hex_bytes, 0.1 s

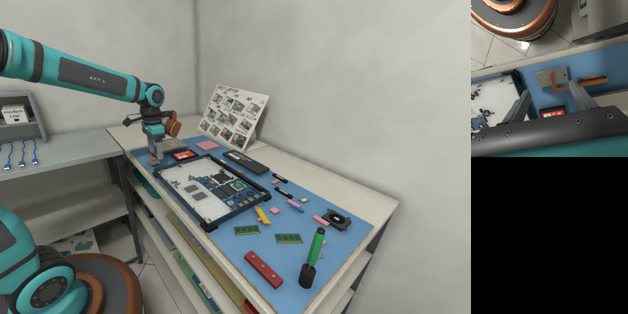R -298 367 771, 1 100 -1, -65 1 76, 75. Camera 431, 2 43 90, 100 -5 0

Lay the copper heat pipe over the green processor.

80780B814800800800515
